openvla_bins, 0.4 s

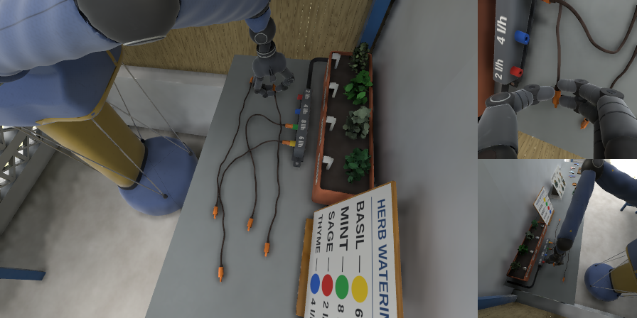R 134 -256 937, 25 43 87, -97 17 20, 5, tips 0 -16 159, 15 9 161, -15 13 160. Base. Camera 785, -10 -47 -88

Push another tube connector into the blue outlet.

113 116 96 175 210 153 0 128 128 128 128 128 128 128 128 128 128 128 128
